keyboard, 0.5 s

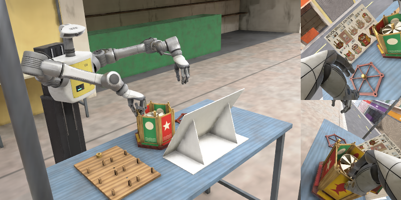R -99 568 1296, 5 100 1, 97 -5 23, 0, tips 17 40 135, 26 57 136, 7 56 136, -12 43 65. L 151 501 1598, 0 100 0, -47 0 88, 43, tips 14 -21 134, 26 -80 135, 7 -81 135, -11 -43 71. Base. Camera 728, -2 36 93, 100 7 0

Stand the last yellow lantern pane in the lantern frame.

R> r18 s1 z10 thumb -1 -8 0 index 0 8 0 middle 0 8 0 ring 0 1 -1 L> d30 f86 s52 e1 z2
